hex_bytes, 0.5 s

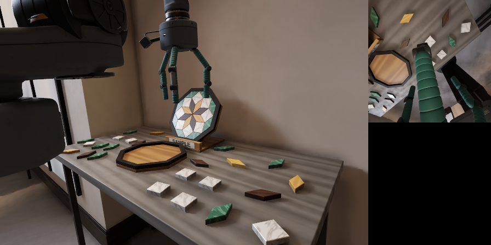R -7 58 576, 0 100 0, 73 0 -69, 128. Base. Camera 317, -1 21 98, 100 6 0

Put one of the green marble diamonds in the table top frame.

7FB801A98800800800000800800800
